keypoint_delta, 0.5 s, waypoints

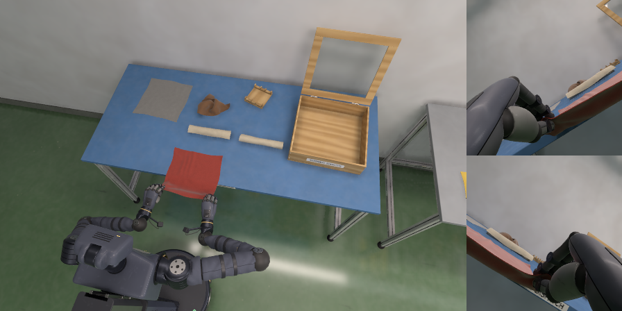R -185 1455 525, 5 56 83, 5 -83 56, 0, tips 16 35 125, 22 48 125, 4 46 125, -13 47 121, -27 48 110. L -435 1453 579, 28 56 78, -17 83 -53, 0, tips 14 -38 125, 21 -51 126, 4 -48 126, -13 -47 122, -28 -49 109. Base. Camera 2341, -3 88 47, 100 4 0

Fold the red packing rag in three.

R512450556488551445490560454t501516495i498492497m501497499l500500500 L512450556489552444491561453t501487496i499506498m500504498
